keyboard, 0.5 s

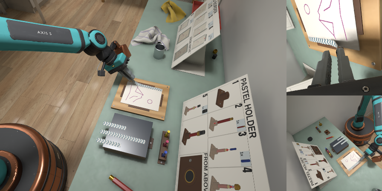R -5 602 502, 69 70 -16, -69 71 16, 12. Camera 662, 8 83 55, 100 -9 0

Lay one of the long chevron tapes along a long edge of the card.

> a7 f21 w1
